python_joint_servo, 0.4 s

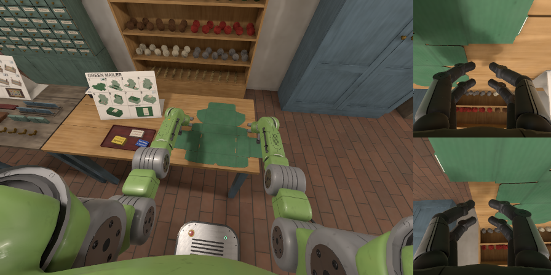R joints 3 13 48 19 16 -54 -79, 722 -223 50, 56 0 -83, 1 100 1, 24, tips 18 -20 147, 18 20 147, -18 20 147, -18 -20 147. L joints 3 16 49 14 17 -51 -81, 727 218 51, 56 -1 -83, 2 100 0, 24, tips 18 20 147, 18 -20 147, -18 -20 147, -18 20 147. Torso joints 753. Base. Camera 106 8 808, 56 7 -83, 12 -99 0
right.servo_j([0.049, 0.235, 0.830, 0.339, 0.282, -0.941, -1.371])
right.gripper.move(0.024)
right.move_thumb(0.018, -0.020, 0.147)
right.move_index(0.018, 0.020, 0.147)
right.move_middle(-0.018, 0.020, 0.147)
right.move_ring(-0.018, -0.020, 0.147)
left.servo_j([0.046, 0.275, 0.850, 0.244, 0.290, -0.898, -1.422])
left.gripper.move(0.024)
left.move_thumb(0.018, 0.020, 0.147)
left.move_index(0.018, -0.020, 0.147)
left.move_middle(-0.018, -0.020, 0.147)
left.move_ring(-0.018, 0.020, 0.147)
torso.move(0.753)
base.move(0.000, 0.000, 0.000)

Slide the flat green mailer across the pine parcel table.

right.servo_j([0.049, 0.298, 0.716, 0.316, 0.259, -0.848, -1.401])
right.gripper.move(0.025)
left.servo_j([0.046, 0.348, 0.723, 0.224, 0.272, -0.820, -1.450])
